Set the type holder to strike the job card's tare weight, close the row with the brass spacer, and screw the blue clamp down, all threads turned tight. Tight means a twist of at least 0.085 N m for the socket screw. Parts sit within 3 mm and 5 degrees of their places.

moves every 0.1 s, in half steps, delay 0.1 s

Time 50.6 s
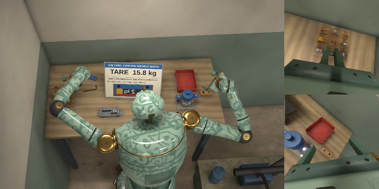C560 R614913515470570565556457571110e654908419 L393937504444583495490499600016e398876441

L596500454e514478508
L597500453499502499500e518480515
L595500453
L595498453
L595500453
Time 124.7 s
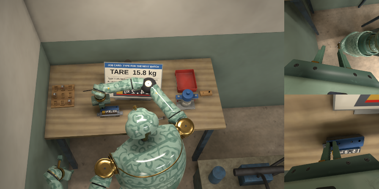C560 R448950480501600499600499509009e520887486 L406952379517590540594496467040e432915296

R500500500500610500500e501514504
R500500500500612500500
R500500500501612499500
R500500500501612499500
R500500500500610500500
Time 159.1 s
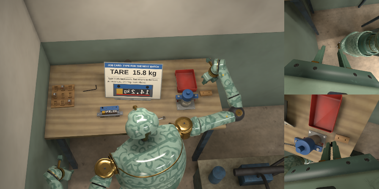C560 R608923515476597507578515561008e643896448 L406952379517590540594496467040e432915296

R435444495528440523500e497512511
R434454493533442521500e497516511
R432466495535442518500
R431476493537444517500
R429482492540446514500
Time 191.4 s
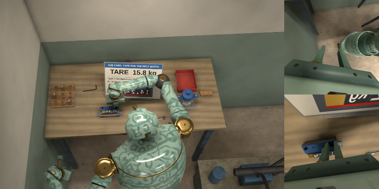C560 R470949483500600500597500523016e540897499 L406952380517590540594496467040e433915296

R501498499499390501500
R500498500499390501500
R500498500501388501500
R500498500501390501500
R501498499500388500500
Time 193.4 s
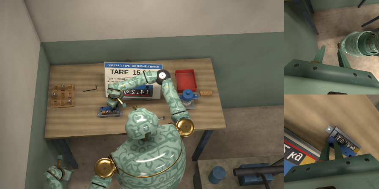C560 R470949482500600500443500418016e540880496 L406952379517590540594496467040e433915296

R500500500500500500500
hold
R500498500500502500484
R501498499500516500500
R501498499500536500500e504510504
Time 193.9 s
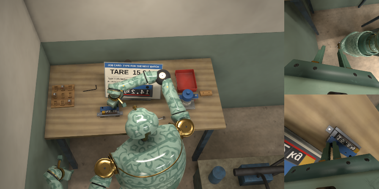C560 R470949482500600499442500419009e540880496 L406952379517590540594496467040e433915296

R501498499500566500500
R501498499500594500500
R501498499500608500500
R501498499500612500500
R501498499500610500500
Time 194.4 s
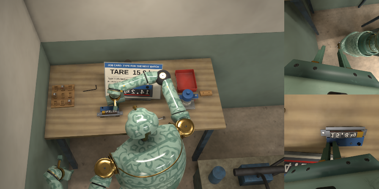C560 R470949482500600500402500480009e540882497 L406952380517590539594496467040e433915296

R501498499500610500500
R499498499500612500500
R499498499500612500500
R499498499500612500500
R499498499499610501500
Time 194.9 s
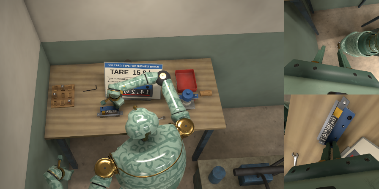C560 R470949482500600500432500573009e540885498 L406952380517590539594496467040e433915296

R499500499499612501500
R500500500500612500500e503526506
R500500500500612500500
R500500500500610500500
R499500499500610500500
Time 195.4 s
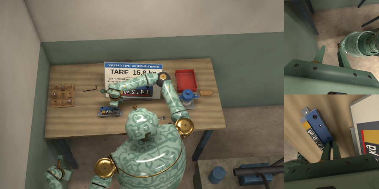C560 R470949482500600499527501596009e541890499 L406952379517590540594496467040e433915296

R500500500500612500500
R500500500500610500500
R500500500500610500500
R500500500500612500500
R500500500500612500500
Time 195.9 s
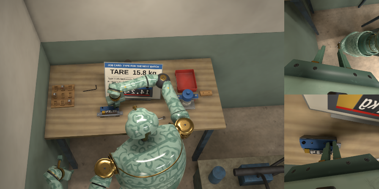C560 R470949482500600499599500517009e541896499 L406952379517590540594496467040e433915296

R500500500500610500500
R500500500500610500500
R500500500500610500500
R500500500500610500500e496532499
R500500500499612499500
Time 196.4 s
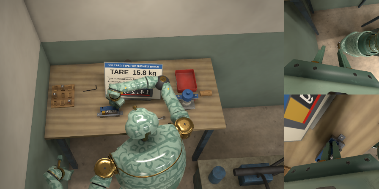C560 R470949482500600500573500432009e540901499 L406952379517590540594496467040e433915296

R500500500499612499500
R500500500500610500500
R501500499500602500500
R501500499500566500500
hold
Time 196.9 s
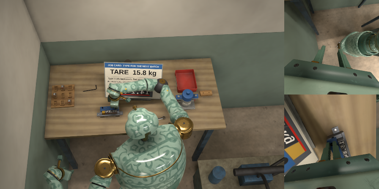C560 R470949482500600500486500401009e539909499 L406952379517590540594496467040e433915296

hold
hold
R501500499500500500500
R501500499500498500510
R501500499500484500507
R500500500500466500500
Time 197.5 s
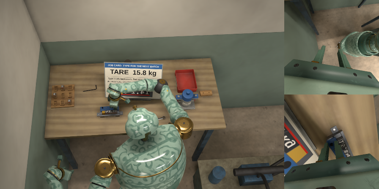C560 R470949482500600500483500401018e539909499 L406952379517590540594496467040e433915296

R500498500500434500500
R500498500500406500500
R500498500500392500500
R501498499500390500500
R503498500499388501500
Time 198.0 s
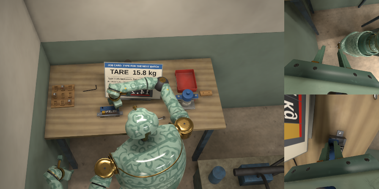C560 R470950482500600500555500416016e540904499 L406952379517590540594496467040e433915296

R501498501499388501500
R500498500500390500500
R500498500501390501500
R500498500501390501500e503484500
R500498500500390500500
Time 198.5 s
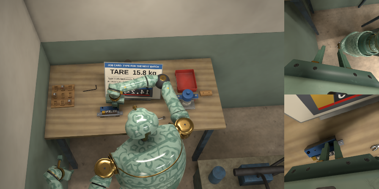C560 R470949482500600500600500503016e540897499 L406952379517590540594496467040e433915296

R501500499500390500500
R501500499500388500500
R500498500499388501500
R500498500499390501500
R501498501501390501500
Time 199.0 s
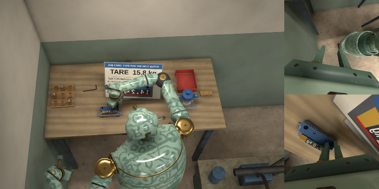C560 R470949482500600499549501587015e540892499 L406952379517590540594496467040e433915296

R500498500501388501500
R501498499500390500500
R501498499500390500500
R500498500500390500500
R500500500500388500500
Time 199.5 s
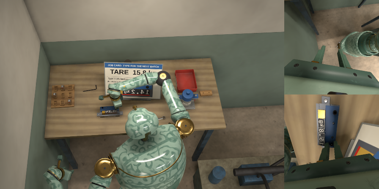C560 R470949482500600500451500587016e540887498 L406952379517590540594496467040e433915296

R500500500500390500500
R501500499500398500500
R501498499500436500500
R500498500500476500500
hold
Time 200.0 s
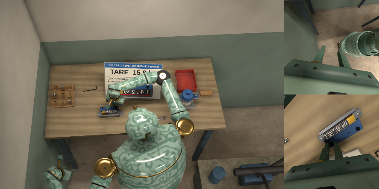C560 R470949482500600500404500526015e540883497 L406952379517590540594496467040e433915296

hold
R501500499500516500484
R501500499500536500500
R500500500500564500500
R500500500500590500500e503520506
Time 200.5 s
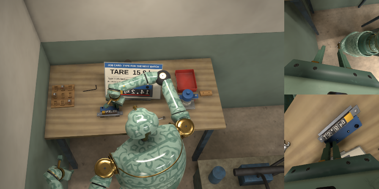C560 R470949482500600500410500543009e540883497 L406952379517590540594496467040e433915296

R500500500500604500500
R500500500500606500500
R500500500500606500500
R500500500500604500500
R500500500500604500500
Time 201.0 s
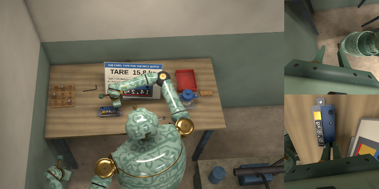C560 R470949482500600499482501598009e540888498 L406952379517590540594496467040e433915296

R500500500500606500500
R500500500500606500500
R500500500500606500500
R500500500500604500500
R500500500500604500500
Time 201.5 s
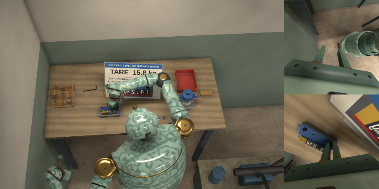C560 R470949482500600499570500571009e541892499 L406952379517590540594496467040e433915296

R500500500500606500500
R500500500500606500500e499526501
R501500499500606500500
R501500499500606500500
R500500497500604500500
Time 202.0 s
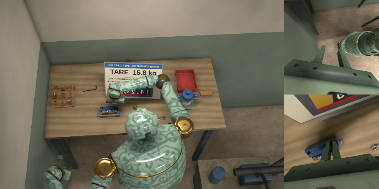C560 R470949483500600500598500482008e541898499 L406952379517590540594496467040e433915296

R500500497499606499500
R499500499500606500500
R500500500500600500500
R500500500500564500500
hold
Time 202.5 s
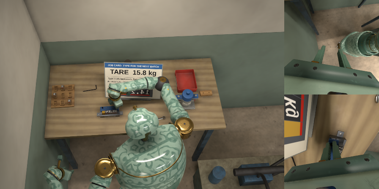C560 R470949482500600500546500411008e540903499 L406952379517590540594496467040e432915296

hold
hold
R500500500500514500500
R500500500500534500500
R500500500500564500500e497524497
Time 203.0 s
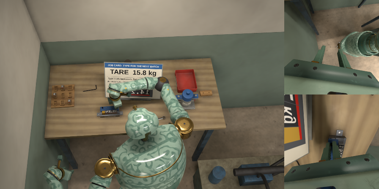C560 R470949482500600500535500406008e540904499 L406952379517590540594496467040e432915296

R500500500500582500500
R500500500500560500500
R500500500500524500500
hold
hold
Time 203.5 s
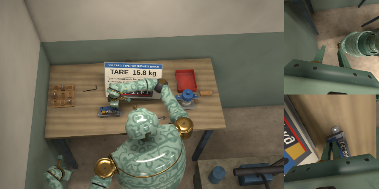C560 R470949482500600500491500400008e539908499 L406952379517590540594496467040e433915296

R501500499500500500512
hold
hold
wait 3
R500498500500484500495
R500498500500464500500
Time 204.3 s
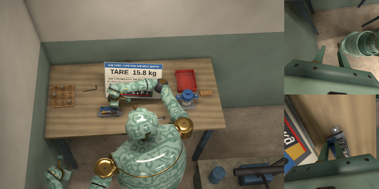C560 R470949482500600500492500400020e539908499 L406952379517590540594496467040e432915296

R500498500500432500500
R500500500500404500500
R500500500500392500500
R501498499499390501500
R503498500499388501500
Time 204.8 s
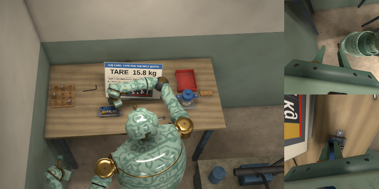C560 R470949482500600500555500417015e540903499 L406952379517590540594496467040e432915296

R501498501500388500500
R500498500501388501500
R499498499501388501500
R501498499500388500500
R501498499500388500500
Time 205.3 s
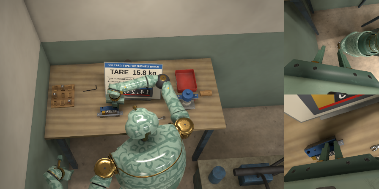C560 R470949482500600500600500504015e540896499 L406952379517590540594496467040e432915296

R500498500500388500500
R500500500500396500500
R500498500499434501500
hold
R503498500500496500500
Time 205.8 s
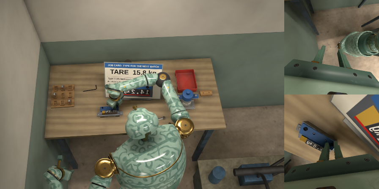C560 R470949482500600499559500581015e540891499 L406952379517590540594496467040e432915296

hold
hold
R500500500500516500485e499512501
R500500500500536500500
R500500500500566500500
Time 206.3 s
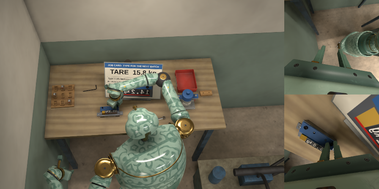C560 R470949482500600500561500580008e541891499 L406952379517590540594496467040e432915296

R501500499500592500500
R501500499500604500500
R501500499500606500500
R500500500500606500500
R500500500500606500500
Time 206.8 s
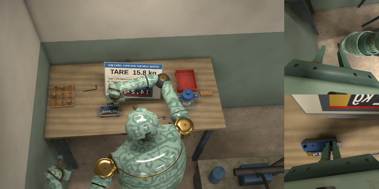C560 R470949482500600500599500512009e541896499 L406952379517590540594496467040e433915296

R501500499500606500500
R500500497500606500500
R500500497500606500500
R500500500500600500500
R500500500500564500500
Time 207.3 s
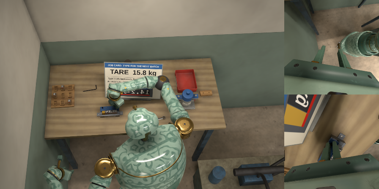C560 R470949482500600500566500425009e540901499 L406952379517590540594496467040e433915296

hold
R500500500500504500500
hold
R500500500499502501500
R500500500500514500500
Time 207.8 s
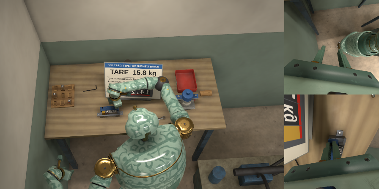C560 R470949482500600500541500409008e540903499 L406952379517590540594496467040e433915296

R500500500500532500500e499516499
R500500500500562500500
R500500500500582500500
R500500500500560500500
R500500500500524500500
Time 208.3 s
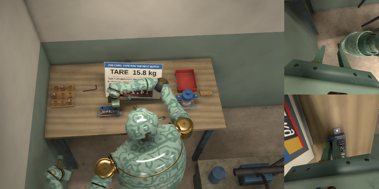C560 R470949482500600500502500400008e539907499 L406952379517590540594496467040e433915296

hold
hold
R500500500500500500512
hold
hold
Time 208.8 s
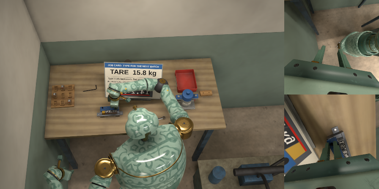C560 R470949482500600500491500400021e539908499 L406952379517590540594496467040e432915296

R501500499
hold
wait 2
R503472497500498503500
R508444494504494507511
R525428486513486518500
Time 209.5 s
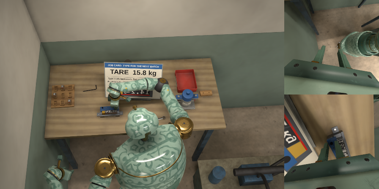C560 R470945482499600500492500400020e540907499 L406952380517590539594496467040e432915296

R541428476520476528520
R548432472524472532500
R548432472527470532511
R549434470528470531500
R551434472530472530506
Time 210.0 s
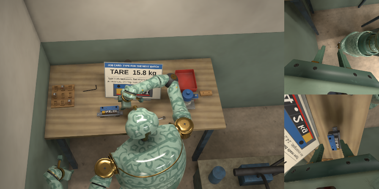C560 R481927476471594517512521403053e553900503 L406952379517590540594496467040e433915296

R544442476528476525500
R534456480523482520500
R518472487514490511500
R508486494507494504500
hold
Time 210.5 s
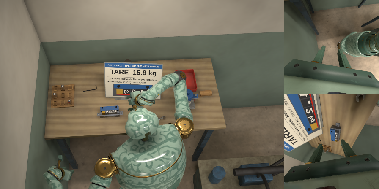C560 R490915471450582529522544413059e565894504 L406952379517590540594496467040e432915296

R501498499500500500500
hold
hold
hold
hold
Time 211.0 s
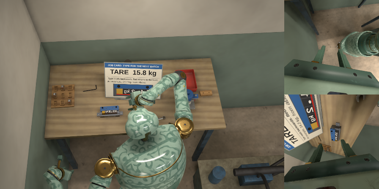C560 R490915471450582529522544413059e565894504 L406952379517590540594496467040e432915296

hold
hold
hold
hold
hold
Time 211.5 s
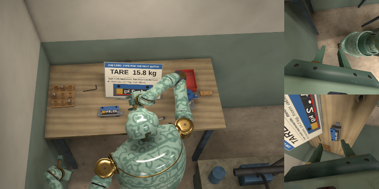C560 R490915471450582529522544413059e565894504 L406952379517590540594496467040e433915296

done
